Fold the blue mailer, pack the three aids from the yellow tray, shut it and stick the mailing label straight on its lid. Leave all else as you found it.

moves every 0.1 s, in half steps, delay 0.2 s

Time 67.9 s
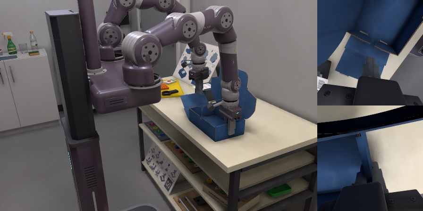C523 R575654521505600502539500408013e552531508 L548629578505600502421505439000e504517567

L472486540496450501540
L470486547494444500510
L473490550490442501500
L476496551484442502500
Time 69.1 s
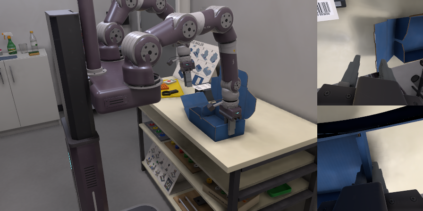C523 R575654521505600502539500408013e552531508 L537629606513596473516471406044e495520592

L501578502491480499500
L509568482497494499500
L515530463499500498500
L519488453497500497500
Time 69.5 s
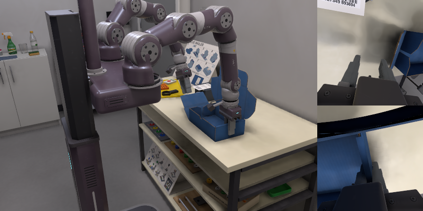C523 R575654521505600502539500408013e552531508 L536642610519592467535462415044e494532601

L524460441494502496500
L527452431492502496500
L531454425
L532464423496500499500
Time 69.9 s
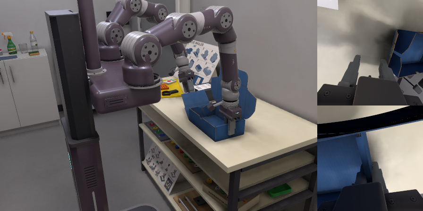C523 R575654521505600502539500408013e552532508 L541639600521591464534458416044e497532597

L532478423
L531490425
L526502436
L522514448
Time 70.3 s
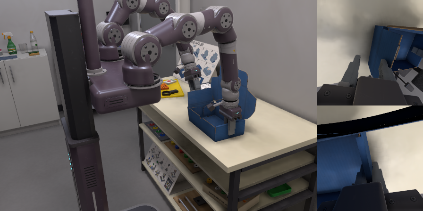C523 R575654521505600502539500408013e553532508 L547633584522590462534456417044e500525588

L517526458
L513534466
L510534473504500501500
L507532478510500503500
